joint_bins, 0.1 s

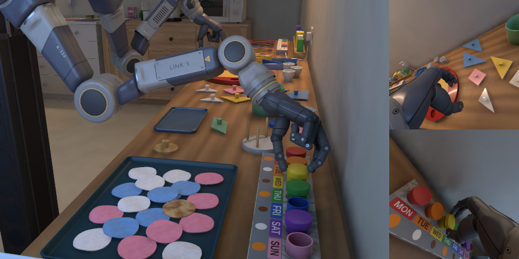R joints -1 43 -2 62 -23 -63 -2, 683 -269 62, 7 -43 -90, 100 0 7, 34, tips 15 22 124, 24 71 125, 6 70 125, -10 43 56, -22 42 51. L joints 77 32 -30 110 31 -100 -10, 381 480 143, 0 0 -100, -94 -35 0, 49, tips 15 -15 124, 24 -79 125, 6 -79 125, -10 -40 66, -21 -39 60. Torso joints 546. Base. Camera 650 -976 384, -21 91 -35, 97 22 -1

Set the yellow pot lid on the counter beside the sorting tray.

128 129 128 129 128 126 127 50 128 128 128 128 128 128 128 128 128 128 128 128 128 128 128 128 128 128 128 128 128 128 129 128 128 128 128 128 128 128 128 128 128 128 128 128 128 128 128 128 128 128
